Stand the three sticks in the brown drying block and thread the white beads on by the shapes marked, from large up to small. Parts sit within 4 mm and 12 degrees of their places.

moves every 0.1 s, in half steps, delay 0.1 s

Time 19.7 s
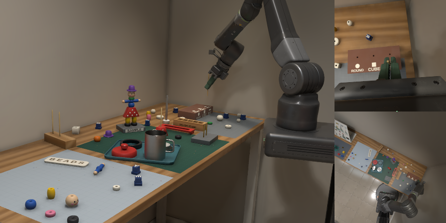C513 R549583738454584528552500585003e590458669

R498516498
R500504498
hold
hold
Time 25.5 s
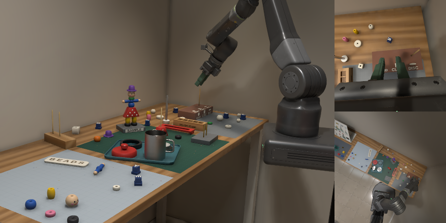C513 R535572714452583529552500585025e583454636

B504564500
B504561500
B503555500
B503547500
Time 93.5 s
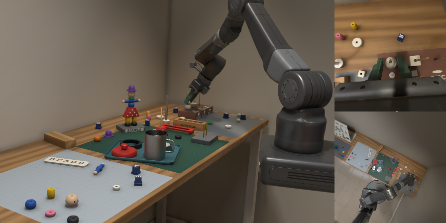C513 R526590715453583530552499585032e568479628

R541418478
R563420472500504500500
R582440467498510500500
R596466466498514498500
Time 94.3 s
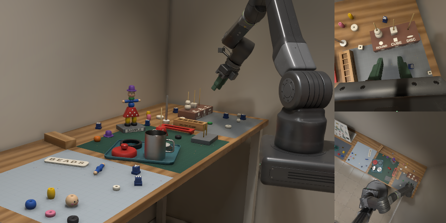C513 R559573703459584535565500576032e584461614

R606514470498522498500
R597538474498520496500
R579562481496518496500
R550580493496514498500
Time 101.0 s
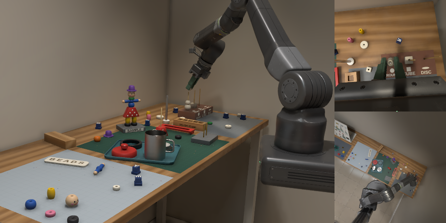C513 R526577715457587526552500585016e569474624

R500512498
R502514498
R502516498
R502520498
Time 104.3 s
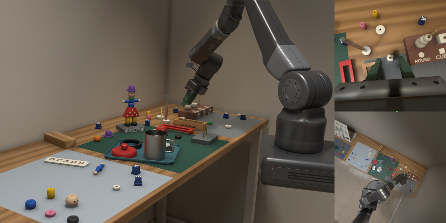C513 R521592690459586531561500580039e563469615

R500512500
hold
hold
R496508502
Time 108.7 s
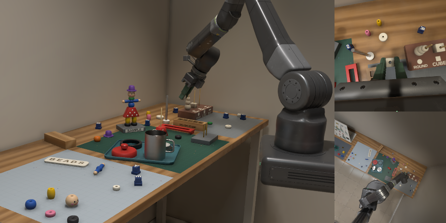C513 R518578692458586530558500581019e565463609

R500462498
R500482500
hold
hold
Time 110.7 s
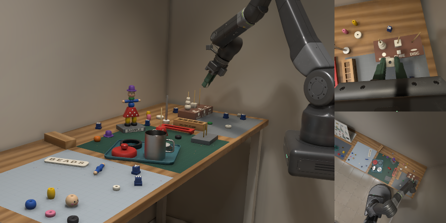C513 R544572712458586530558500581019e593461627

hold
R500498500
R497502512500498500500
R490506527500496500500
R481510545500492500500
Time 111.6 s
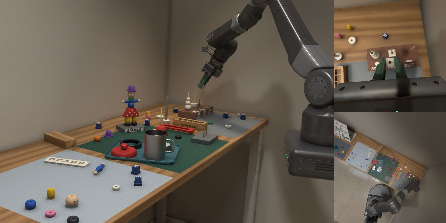C513 R540575724456586527553500585019e590470636

R500498502
hold
hold
R490500505
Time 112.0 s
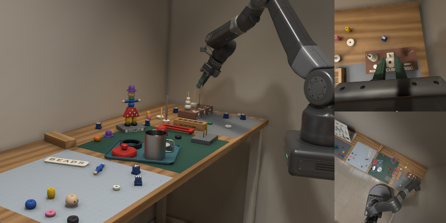C513 R539575726456586527552500585019e589471637

R480500509
R477504509
R480504507500498500500
R490508503
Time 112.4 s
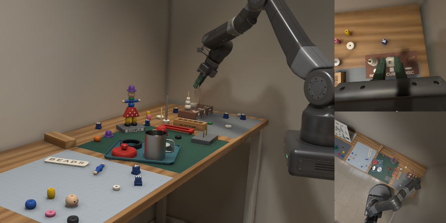C513 R535576728456586527552500585019e587473638

R498508500
R500510498
R500514498
R500522498
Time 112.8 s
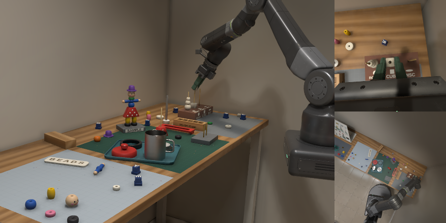C513 R534579728456586527552500586019e586476640

R502530500
R500546500
R500556500
R500550498
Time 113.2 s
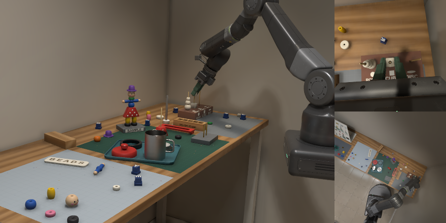C513 R533587729456586527552500586019e584479642

R502530498
R502512498
hold
hold
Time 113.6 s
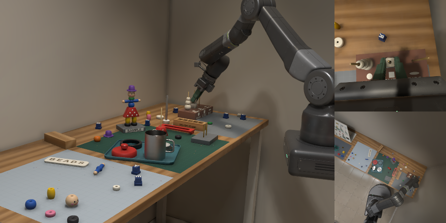C513 R533593729456586527552500586019e583483645

R502498498500500500510
hold
hold
hold
hold
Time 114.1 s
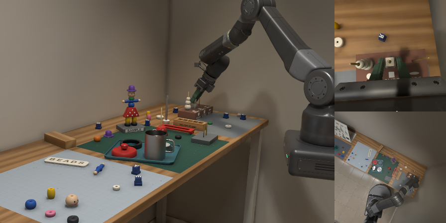C513 R533594729456586527552500586029e583483645

hold
R502480496
R506460496
R506432492
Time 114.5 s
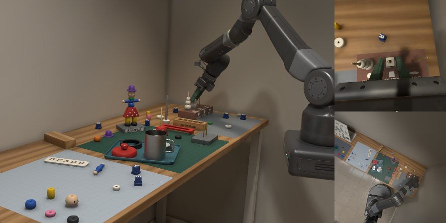C513 R534590729456586527552500586029e584481644

R501414484500500500523
R478420467500494500500
R453444455500488500500
R427472444500478500500
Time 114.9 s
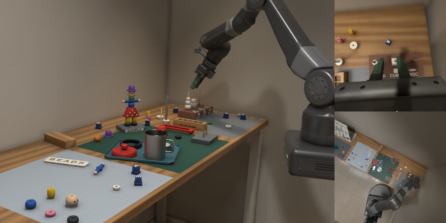C513 R531576724455586526549500587029e586474638

R412490435500470500500
R408506433500466502500
R410520435500464502500
R419542445500464502500
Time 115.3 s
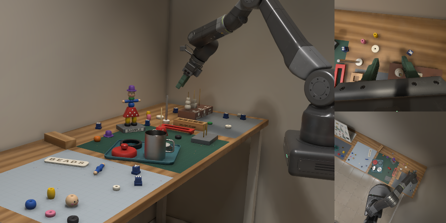C513 R512575711450585515529500596052e579473632

R427560454500468502500
R444574467500476502500
R461574478500482502500
R479558489500490502500
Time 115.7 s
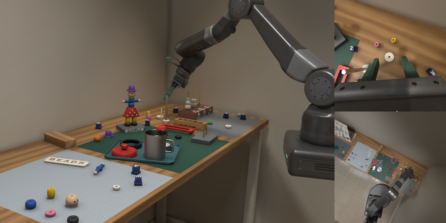C513 R498589702448585504508500600052e570482634

R492536496
R498516498500498500500
hold
hold
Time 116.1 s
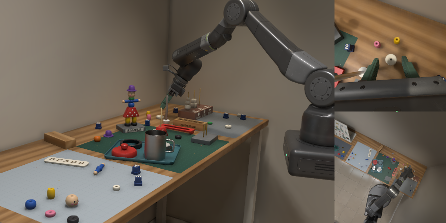C513 R496596702447585502504500600052e566489637

hold
R498510498
R492524498
R488542499
R488550501
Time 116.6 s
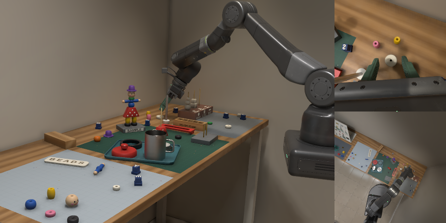C513 R494601702447585502504500600052e564493638

R492544498
R496528498
R500510498
hold
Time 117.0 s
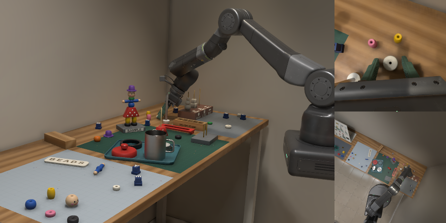C513 R493608702447585502504500600052e562498640

R502498498
hold
hold
hold
R502498498500500500480
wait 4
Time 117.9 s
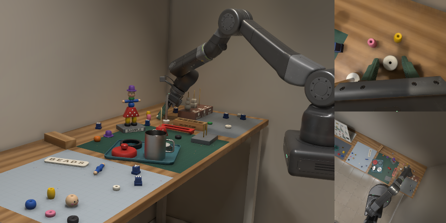C513 R493609702447585502504500600046e562498640

hold
R500496498500500502496
hold
hold
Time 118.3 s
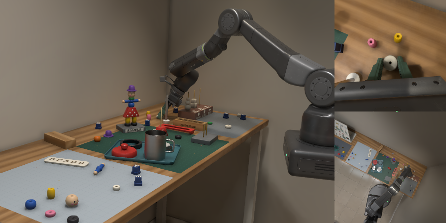C513 R493608702447585502504500600033e562498640

R502498498
hold
R502490498
R502472498
R502446500502502500500
R506416502
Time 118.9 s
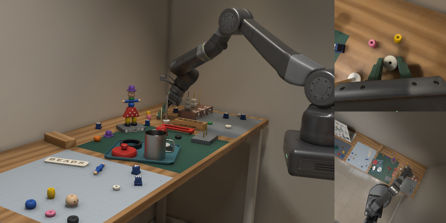C513 R493606702447585502504500600033e563496639

R516400507500506500500
R531394518500510500500
R548406527500514500500
R564422538500518500500
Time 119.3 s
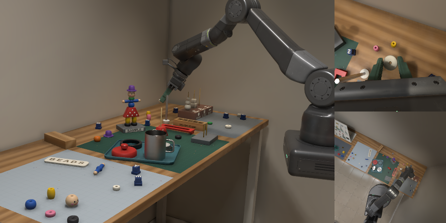C513 R496587704447585505509500600033e568485635

R577442548500522500500
R587460555500522498500
R593478557500524500500
R596490559500526500500
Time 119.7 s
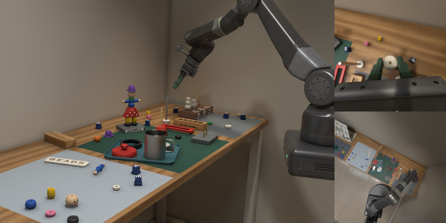C513 R514573716449585514526500597033e581475636

R598496558500524500500
R598498558500524500500
R593502557500522500500
R587506551500520500500
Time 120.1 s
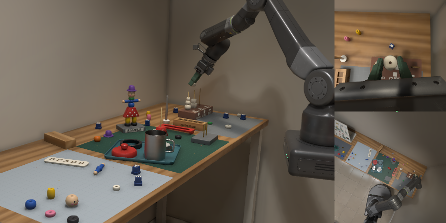C513 R535573729452585523543500590033e590474641

R571508542502516500500
R548506527502510498500
R525504513
R510500503500502500500
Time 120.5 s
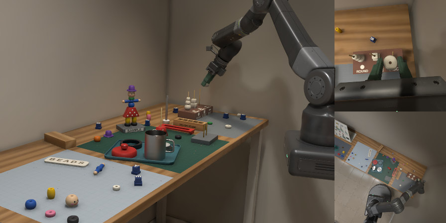C513 R548575738455585527552500586033e594476644

hold
hold
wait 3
R500498496
hold
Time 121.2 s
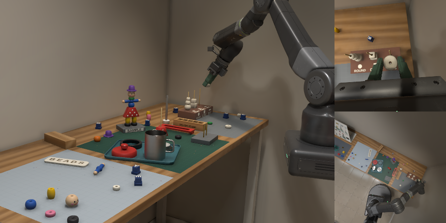C513 R548575738455585528552500585033e594476644

hold
hold
R486500507
R471502516
R465506518
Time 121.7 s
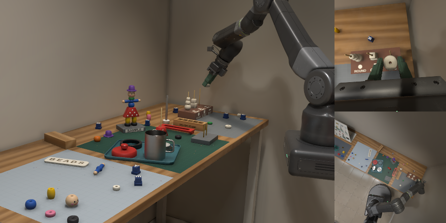C513 R546575739455585528552500585033e592478645

R471504516
R484506507
R496508500
R500510498
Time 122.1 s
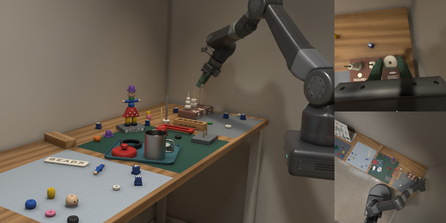C513 R541577742455585528552500585033e590481647

R502514498
R502520498
R502526498
R502544498
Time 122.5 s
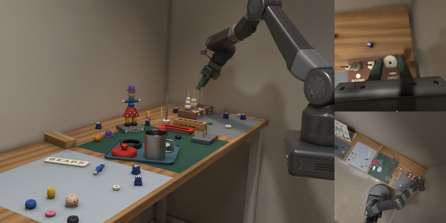C513 R541581742455585528552500585033e589483648

R502562498
R502568498
R502560498
R502544498
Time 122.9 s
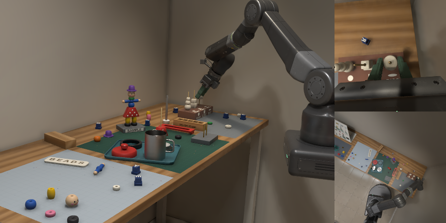C513 R541593742455585527552500585033e588489652

R502526498
R502510498
hold
hold
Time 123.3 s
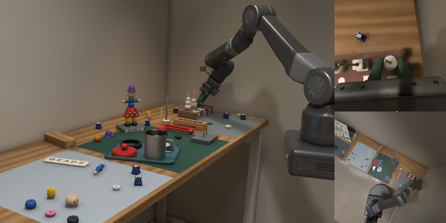C513 R541600742455585528552500585033e587493654

hold
R502496498500500500512
hold
hold
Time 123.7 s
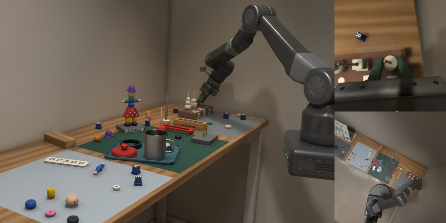C513 R541600742455585528552500585034e587493654

hold
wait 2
R506484496
R510464493
R517434487
